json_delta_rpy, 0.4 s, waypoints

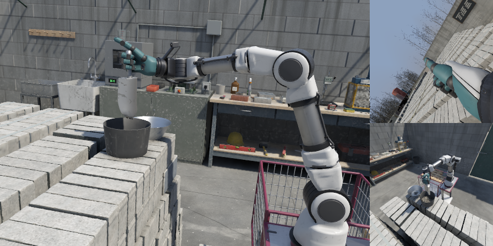R 318 -772 1428, 97 -22 9, -22 -97 3, 0, tips 70 93 80, 22 41 62, 6 39 53, -12 41 47. Camera 1179 -399 1481, -95 -17 -26, -20 98 7

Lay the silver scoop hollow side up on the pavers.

{"arm": {"position": {"x": 10.5, "y": 18.2, "z": -19.0}, "rotation": {"roll": -0.3, "pitch": 0.6, "yaw": 0.0}, "thumb": {"thumb_x": -5.5, "thumb_y": 3.2, "thumb_z": -0.3}, "index": {"index_x": 0.1, "index_y": 1.6, "index_z": -2.9}, "middle": {"middle_x": -0.2, "middle_y": 3.2, "middle_z": 0.4}, "ring": {"ring_x": -0.4, "ring_y": 2.2, "ring_z": -0.1}}}
